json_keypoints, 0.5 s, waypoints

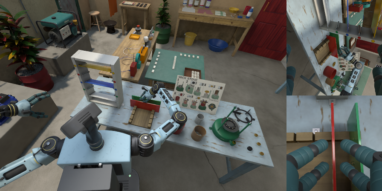R 575 -249 158, 21 53 -82, 95 -32 4, 15, tips 19 -16 131, 19 16 131, -19 16 131, -19 -16 131. L 289 332 438, 65 -53 -55, 48 -28 84, 112, tips 19 66 131, 19 -66 131, -19 -66 131, -19 66 131. Base. Camera -252 -185 1098, 68 -5 -73, -4 -100 3
{"right": {"points": [550.4, -312.5, 257.0, 558.7, -243.9, 157.3, 592.2, -255.1, 158.7], "thumb": [18.7, -15.6, 131.1], "index": [18.6, 15.9, 130.7], "middle": [-18.6, 15.9, 130.7], "ring": [-18.6, -15.5, 131.2]}, "left": {"points": [210.8, 395.4, 503.4, 320.4, 314.1, 492.9, 257.7, 350.4, 382.9], "thumb": [18.6, 66.1, 131.0], "index": [18.6, -66.1, 131.0], "middle": [-18.6, -66.1, 131.0], "ring": [-18.6, 66.1, 131.0]}, "base": [0.0, 0.0, 0.000]}

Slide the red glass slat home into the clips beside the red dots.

{"right": {"points": [540.9, -333.1, 202.8, 551.7, -265.1, 102.8, 585.1, -276.8, 104.8], "thumb": [18.7, -15.7, 131.1], "index": [18.6, 16.0, 130.7], "middle": [-18.6, 15.1, 130.6], "ring": [-18.6, -15.2, 130.8]}, "left": {"points": [210.9, 395.3, 503.5, 320.6, 314.1, 493.0, 257.9, 350.3, 383.0]}, "base": [0.1, 0.0, 0.000]}
